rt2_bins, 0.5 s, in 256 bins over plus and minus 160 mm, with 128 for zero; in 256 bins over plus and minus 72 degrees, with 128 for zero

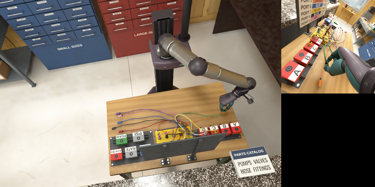R 500 306 161, 20 0 -98, 1 -100 0, 3, tips 15 35 124, 16 61 125, 7 45 62, -10 42 56, -22 42 51. Base. Camera 1012 -174 1408, -51 -4 -86, 12 99 -12

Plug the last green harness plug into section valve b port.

0 188 119 134 133 94 178 255 128 128 128 128 128 128 128 128 128 128 128 128 128 128 128 128 128 128
